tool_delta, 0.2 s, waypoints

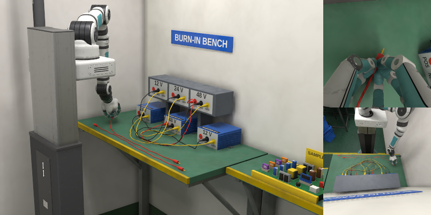R -278 709 2528, 15 77 62, 87 20 -45, 6, tips 0 -11 146, 10 -4 145, 5 8 145, -5 12 145, -11 -6 146. Base. Camera 752, 0 25 97, 100 -1 0

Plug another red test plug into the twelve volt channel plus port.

R506498493500500500494t500503498i496502498m498496497r501494497l506504497 B500500500
